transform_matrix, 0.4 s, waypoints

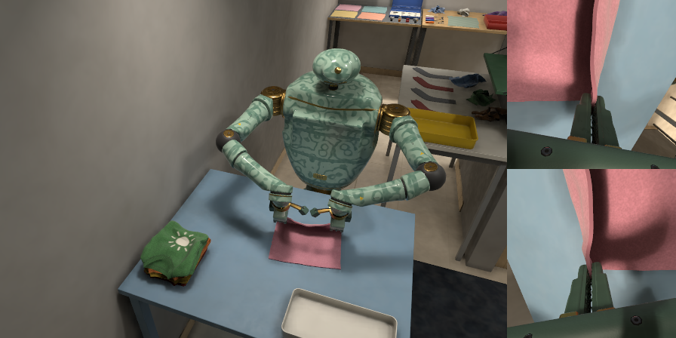R 434 -79 64, -39 -5 -92, 91 14 -39, 4. L 404 117 64, -40 -6 -92, -91 -14 40, 4. Base. Camera 1433 199 1072, -74 -29 -60, -36 93 -2
right matrix: -0.145 0.909 -0.391 0.434 0.989 0.135 -0.054 -0.079 0.004 -0.394 -0.919 0.064; gripper: 0.004
left matrix: 0.156 -0.905 -0.395 0.404 -0.988 -0.144 -0.060 0.117 -0.003 0.400 -0.917 0.064; gripper: 0.004
base: 0.000 0.000 0.000

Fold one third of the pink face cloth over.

right matrix: -0.144 0.850 -0.507 0.453 0.990 0.126 -0.069 -0.077 0.005 -0.511 -0.859 0.052; gripper: 0.006
left matrix: 0.155 -0.843 -0.514 0.424 -0.988 -0.136 -0.075 0.120 -0.007 0.520 -0.854 0.053; gripper: 0.006
